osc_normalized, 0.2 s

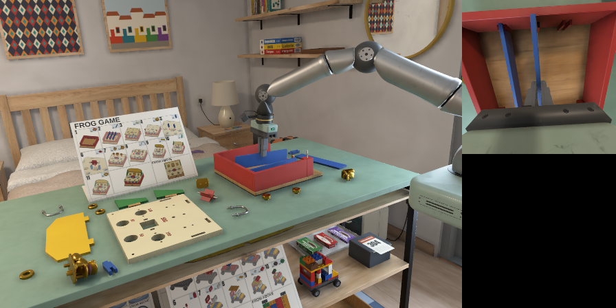R 604 405 96, 5 8 -100, 100 5 5, 7. Base. Camera -511 1092 502, 86 -42 -29, -46 -88 -7

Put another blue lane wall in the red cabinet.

[0.023, 0.006, -0.050, -0.045, 0.053, -0.033, 1.00, 0.000, 0.000, 0.000]
